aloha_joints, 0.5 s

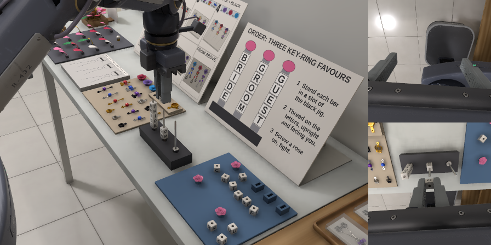R joints -30 62 6 62 -23 69 36, 529 89 149, 0 0 -100, 14 -99 0, 13. L joints -15 -10 -2 132 -22 64 24, 262 217 230, 0 0 -100, 0 -100 0, 110. Torso joints 530. Base. Camera 230 -654 615, 35 75 -56, 91 -42 0
[-0.265, -0.177, -0.038, 2.306, -0.387, 1.125, 0.416, 1.00, -0.529, 1.080, 0.097, 1.082, -0.404, 1.211, 0.626, 0.12, 0.530, 0.000, 0.000, 0.000]

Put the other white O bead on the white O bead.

[-0.265, -0.177, -0.038, 2.306, -0.387, 1.126, 0.416, 1.00, -0.521, 1.108, 0.090, 1.099, -0.410, 1.164, 0.631, 0.07, 0.530, 0.000, 0.000, 0.000]
